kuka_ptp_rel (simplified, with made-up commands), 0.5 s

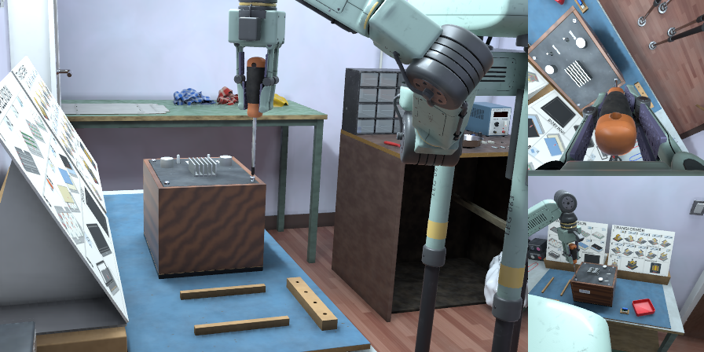R joints -68 113 56 102 57 115 74, 606 71 312, 0 0 -100, -84 54 0, 29. Torso joints 611. Base. Camera 868 1120 441, -25 -94 -24, -97 25 4

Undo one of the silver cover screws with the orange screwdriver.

PTP_REL {A1 -0.77, A2 0.49, A3 1.07, A4 0.80, A5 -0.27, A6 -1.38, A7 29.93}
GRIP(0.0)
